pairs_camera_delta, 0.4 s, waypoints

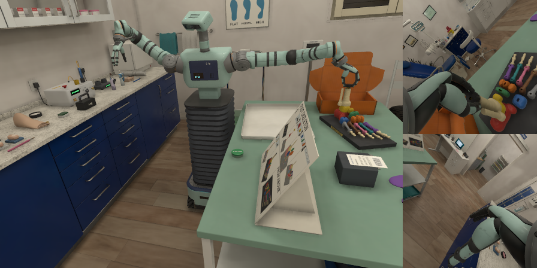R -457 -407 1387, 8 90 44, -27 44 -86, 81, tips 13 -10 103, 18 89 104, 3 90 105. L 754 -252 1253, 7 90 43, -97 -4 25, 24, tips 13 -23 104, 17 -59 105, 3 -60 105. Base. Camera 600, -8 -90 -44

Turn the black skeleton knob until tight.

R: position x=+0 y=+0 z=+0 thumb thumb_x=+0 thumb_y=+0 thumb_z=+0 | L: position x=+1 y=-1 z=+2 rotation rx=+4.0 ry=+42.8 rz=+20.4 grip=-15 thumb thumb_x=+0 thumb_y=-12 thumb_z=-4 index index_x=+0 index_y=+8 index_z=-2 middle middle_x=+0 middle_y=+5 middle_z=-1 | base forward=+0 left=+0 turn_left=+0.0
